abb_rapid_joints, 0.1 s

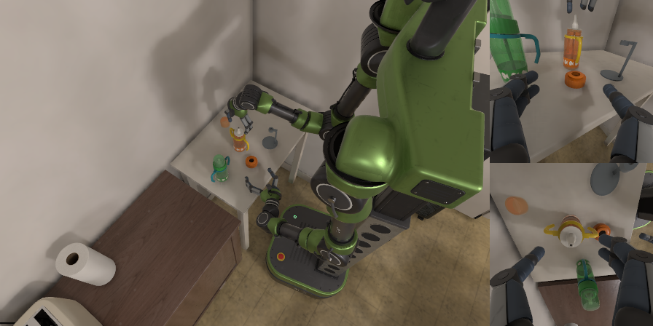R joints -11 2 111 -17 -76 -156, 525 -167 987, 0 0 -100, -97 25 0, 82, tips 0 -50 145, 12 49 147, -12 49 147. L joints -14 -18 72 99 -69 -33, 367 -22 860, 74 -66 -12, -67 -75 0, 98, tips 0 58 145, 12 -57 147, -12 -57 146. Torso joints 744. Camera 158 570 2048, 21 -46 -86, -92 -39 -2
T_ROB_R: MoveAbsJ [-10.8,2.2,110.6,-16.6,-76.5,-155.9], vmax, fine, tool0;
T_ROB_R: g_MoveTo 82.2;
T_ROB_R: Set_thumb [0.0,-50.2,145.4];
T_ROB_R: Set_index [11.5,48.7,146.8];
T_ROB_R: Set_middle [-11.5,49.5,147.0];
T_ROB_L: MoveAbsJ [-14.2,-18.2,72.0,99.4,-69.2,-32.6], vmax, fine, tool0;
T_ROB_L: g_MoveTo 98.1;
T_ROB_L: Set_thumb [0.0,58.2,145.3];
T_ROB_L: Set_index [11.5,-57.2,146.6];
T_ROB_L: Set_middle [-11.5,-56.9,146.4];
Set_torso [743.8];

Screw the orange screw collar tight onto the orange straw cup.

T_ROB_R: MoveAbsJ [-12.2,0.2,113.4,-16.0,-77.0,-156.9], vmax, fine, tool0;
T_ROB_R: g_MoveTo 84.0;
T_ROB_R: Set_thumb [0.0,-51.1,145.3];
T_ROB_R: Set_index [11.5,49.7,146.7];
T_ROB_R: Set_middle [-11.5,50.7,146.9];
T_ROB_L: g_MoveTo 98.7;
T_ROB_L: Set_thumb [0.0,58.5,145.3];
T_ROB_L: Set_index [11.5,-57.6,146.5];
T_ROB_L: Set_middle [-11.5,-57.2,146.4];
